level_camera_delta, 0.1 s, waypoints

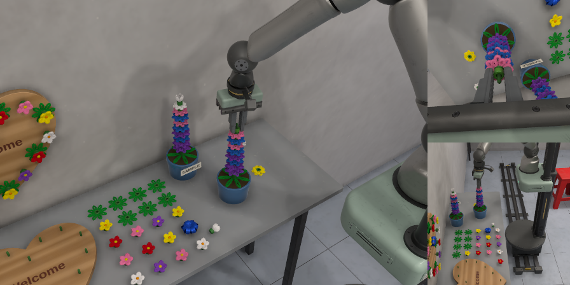R 71 783 952, -2 100 4, -95 -1 -32, 15. Camera 1050, 1 66 75, 100 -1 0

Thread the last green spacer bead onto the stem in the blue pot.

R500501500500500500511
